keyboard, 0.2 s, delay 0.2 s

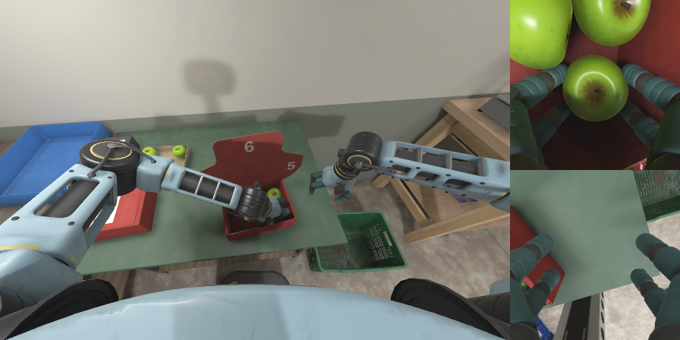R 235 507 269, -2 100 8, 96 4 -28, 70, tips 18 -43 131, 19 43 131, -19 43 131, -19 -43 131. L 73 596 229, 38 90 23, 88 -42 21, 44, tips 19 30 131, 19 -30 131, -19 -29 131, -19 30 131. Base. Head 0 55. Camera 640, 0 82 57, 100 0 0

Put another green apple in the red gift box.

L> z5 thumb 0 1 0 index 0 -3 0 middle 0 -3 0 ring 0 1 0
